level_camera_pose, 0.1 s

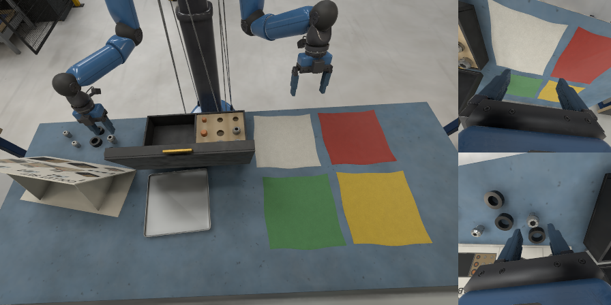R -542 700 473, 2 99 -14, 100 -1 8, 52. L 258 564 535, 3 94 -34, 100 0 8, 94. Base. Camera 788, -3 89 46, 100 4 0
R365675368502599486600499508052 L565641384503594466600500508094 B500500500

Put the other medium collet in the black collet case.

R364683368501599486600500508052
